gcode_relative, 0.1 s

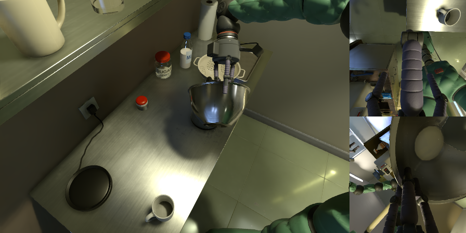R 336 -486 390, 3 81 -58, -2 -58 -81, 22. L 568 36 395, 0 0 -100, 0 -100 0, 102. Camera 476 -74 822, 2 -58 -82, -100 -4 1

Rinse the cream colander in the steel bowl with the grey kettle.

T1 G91 G1 X0.9 Y-0.6 Z0.2 A0.0 B0.0 C0.0 S0.4
